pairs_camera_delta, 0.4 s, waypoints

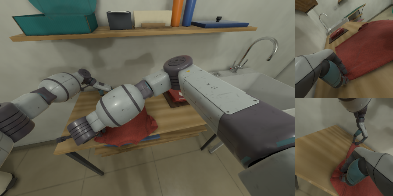R -287 211 603, 0 73 68, -21 -66 72, 1, tips 22 43 153, 30 64 155, 6 66 155. L -324 2 836, 5 72 69, -98 18 -11, 7, tips 22 -42 154, 29 -71 155, 6 -68 155. Base. Camera 592, 0 -73 -68

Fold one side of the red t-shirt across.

R: position x=+0 y=+0 z=+0 rotation rx=-0.1 ry=+0.0 rz=+0.0 grip=-1 thumb thumb_x=+0 thumb_y=+6 thumb_z=+0 index index_x=+0 index_y=-2 index_z=+0 middle middle_x=+0 middle_y=-6 middle_z=+0 | L: position x=+0 y=+0 z=+1 rotation rx=+0.1 ry=+0.0 rz=-0.1 grip=-7 thumb thumb_x=-1 thumb_y=-10 thumb_z=-1 index index_x=+0 index_y=+8 index_z=+0 middle middle_x=+0 middle_y=+7 middle_z=+0 | base forward=+0 left=+0 turn_left=+0.0
